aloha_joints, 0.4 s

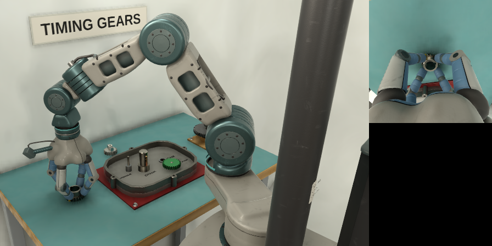R joints 32 -65 28 101 1 51 95, 539 126 29, 0 -1 -100, 46 -89 1, 35, tips 0 -27 157, 27 0 157, 0 26 158, -26 0 158. Torso joints 577. Base. Camera -212 579 616, 58 -70 -42, -76 -65 3
[0.560, -1.130, 0.491, 1.758, 0.009, 0.895, 1.661, 0.22, 0.000, -0.027, 0.157, 0.027, 0.000, 0.157, 0.000, 0.026, 0.158, -0.026, 0.000, 0.158, 0.577, 0.000, 0.000, 0.000]

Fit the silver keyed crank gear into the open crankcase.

[0.560, -1.130, 0.492, 1.757, 0.009, 0.895, 1.660, 0.10, 0.000, -0.018, 0.154, 0.012, 0.000, 0.152, 0.000, 0.012, 0.152, -0.011, 0.000, 0.152, 0.577, 0.000, 0.000, 0.000]
